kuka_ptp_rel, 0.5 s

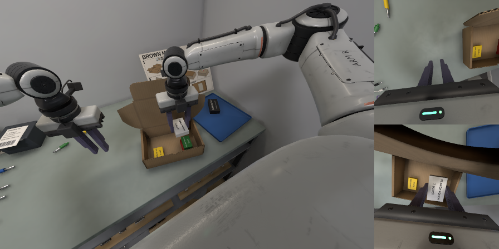R joints 107 42 -111 107 98 -77 71, 450 -192 117, 3 -1 -100, -17 -98 1, 53. L joints 103 23 -107 86 103 -79 45, 499 98 123, 0 0 -100, -27 -96 0, 24. Torso joints 398. Base. Head -31 48. Camera 138 -41 515, 57 -34 -74, -52 -86 0

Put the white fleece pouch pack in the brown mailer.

R: PTP_REL {A1 -6.77, A2 -9.62, A3 -3.58, A4 -6.97, A5 -3.87, A6 7.37, A7 7.62}
R: GRIP(51.2)
L: PTP_REL {A1 -0.01, A2 0.00, A3 -0.02, A4 0.07, A5 -0.04, A6 0.04, A7 0.07}
